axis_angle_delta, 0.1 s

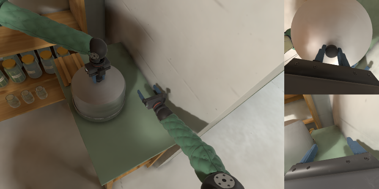R 955 42 933, 43 89 -17, 90 -44 0, 96. L 763 237 1037, 0 0 -100, 96 -28 0, 37. Base. Camera 374 -191 1811, 51 22 -83, 61 -78 16

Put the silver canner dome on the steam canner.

right position: 0.0 0.0 0.0
left position: 0.0 -0.1 -0.2; rotation: -0.54 0.84 0.06 0.1; gripper: 7.0
